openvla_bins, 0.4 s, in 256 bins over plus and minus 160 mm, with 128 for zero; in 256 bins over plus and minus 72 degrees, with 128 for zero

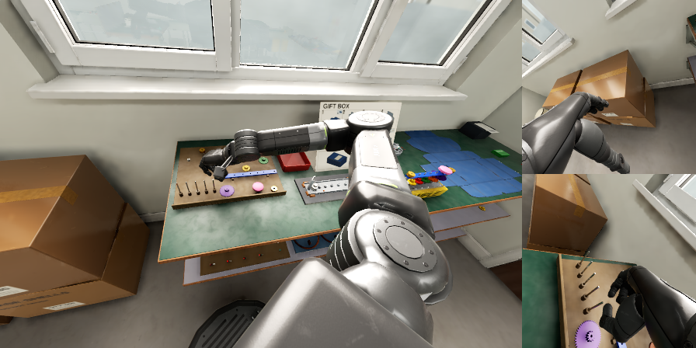R -170 11 625, -18 64 75, -87 -45 17, 4, tips 18 33 107, 18 60 108, 6 43 74, -10 40 66, -21 39 60. L -477 169 207, -10 68 73, 71 56 -43, 96, tips 15 12 123, 21 -106 124, 4 -106 125, -13 -107 122, -28 -104 102. Base. Head -46 41. Camera 561, 10 -68 -73

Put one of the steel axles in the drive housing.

125 140 137 128 129 127 10 128 128 128 128 128 128 128 128 128 128 128 128 128 128 128 128 128 128 128 128 128 255 128 128 128 128 128 128 128 128 128 128 128 128 128 128 128 128 128 128 128 128
